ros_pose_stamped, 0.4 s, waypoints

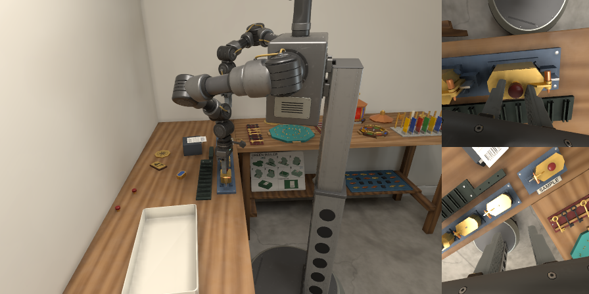R 440 -341 283, 0 0 -100, -1 -100 0, 40. L 352 -3 82, 0 0 -100, -2 100 0, 31. Base. Camera -39 1091 762, 32 -84 -43, -94 -33 -4
right_pose: {position: {x: 0.4402, y: -0.3412, z: 0.2827}, orientation: {x: -1.000, y: 0.004, z: -0.001, w: 0.000}}
right_gripper: {position: 0.0398}
left_pose: {position: {x: 0.3518, y: -0.0030, z: 0.0824}, orientation: {x: 0.009, y: -1.000, z: 0.000, w: 0.002}}
left_gripper: {position: 0.0307}
base: {forward: 0.0000, left: 0.0000, turn_left: 0.000}

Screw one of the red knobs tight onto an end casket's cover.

right_pose: {position: {x: 0.4402, y: -0.3410, z: 0.2827}, orientation: {x: -1.000, y: 0.004, z: -0.001, w: 0.000}}
left_pose: {position: {x: 0.3518, y: -0.0033, z: 0.0823}, orientation: {x: 0.449, y: -0.894, z: -0.002, w: -0.001}}
